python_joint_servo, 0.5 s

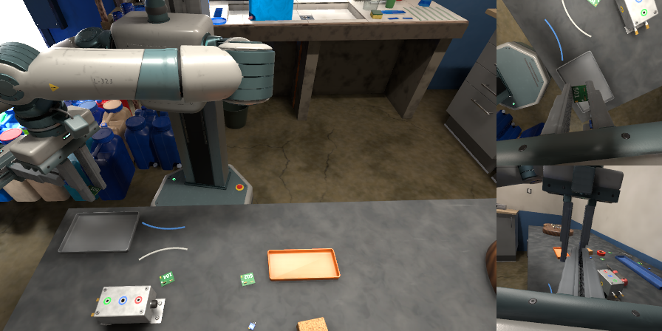R joints 70 50 -68 112 -34 23 -64, 603 -26 211, 18 98 1, 98 -18 0, 4. L joints 111 18 -91 88 110 -96 151, 603 38 185, 0 0 -100, 99 -17 0, 24. Torso joints 587. Base. Camera 907 424 624, -69 -12 -71, -16 99 -1
right.servo_j([1.214, 0.871, -1.191, 1.959, -0.595, 0.401, -1.122])
right.gripper.move(0.004)
left.servo_j([1.939, 0.322, -1.596, 1.544, 1.916, -1.670, 2.635])
left.gripper.move(0.024)
torso.move(0.587)
base.move(0.000, 0.000, 0.000)

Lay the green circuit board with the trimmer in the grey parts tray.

right.servo_j([1.237, 0.813, -1.229, 1.946, -0.624, 0.362, -1.102])
right.gripper.move(0.000)
left.gripper.move(0.000)
